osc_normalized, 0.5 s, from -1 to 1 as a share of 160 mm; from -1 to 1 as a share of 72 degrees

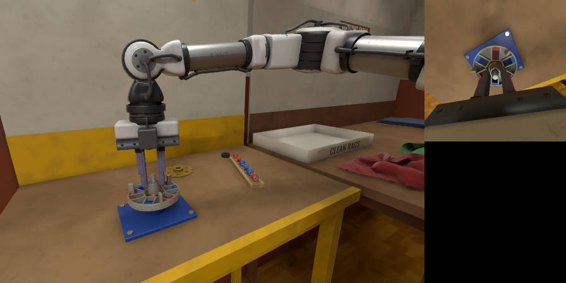R 539 442 81, 1 0 -100, 9 -100 0, 23. Base. Camera 138 386 265, 95 -16 -26, -17 -99 0

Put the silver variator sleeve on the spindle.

[0.003, 0.002, -0.040, 0.000, 0.003, 0.000, 0.31, 0.000, 0.000, 0.000]
